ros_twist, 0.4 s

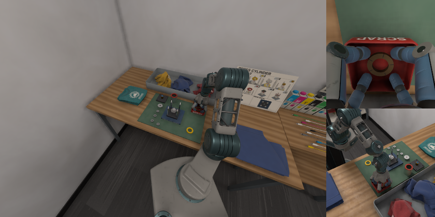R 551 -256 30, 0 0 -100, 97 23 0, 57, tips 0 -38 157, 37 0 157, 0 38 158, -38 0 158. Base. Camera 16 149 733, 64 -12 -76, -18 -98 0

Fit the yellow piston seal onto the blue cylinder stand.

twist: {linear: {x: 0.000, y: 0.000, z: 0.027}, angular: {x: 0.00, y: 0.00, z: 0.00}}
gripper: {position: 0.062}
thumb: {thumb_x: 0.000, thumb_y: 0.000, thumb_z: 0.000}
index: {index_x: 0.000, index_y: 0.000, index_z: 0.000}
middle: {middle_x: 0.000, middle_y: 0.000, middle_z: 0.000}
ring: {ring_x: 0.000, ring_y: 0.000, ring_z: 0.000}
cmd_vel: {linear: {x: 0.000, y: 0.000}, angular: {z: 0.000}}
